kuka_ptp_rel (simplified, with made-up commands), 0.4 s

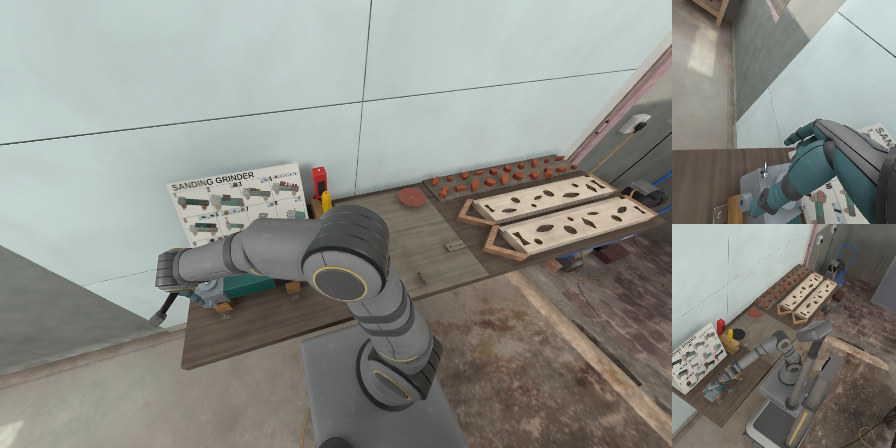R joints -39 21 23 102 -38 27 43, 335 429 144, 0 0 -100, 71 70 0, 54, tips 13 -7 104, 13 83 105, 5 37 63. Torso joints 586. Base. Camera 14 139 675, 63 -17 -76, -27 -96 0

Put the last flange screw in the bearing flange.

PTP_REL {A1 -8.57, A2 1.74, A3 -7.40, A4 -0.65, A5 -7.87, A6 4.20, A7 18.72}
GRIP(26.9)
SET_thumb({thumb_x 0.7, thumb_y 14.6, thumb_z -12.9})
SET_index({index_x 0.5, index_y -14.4, index_z -9.7})
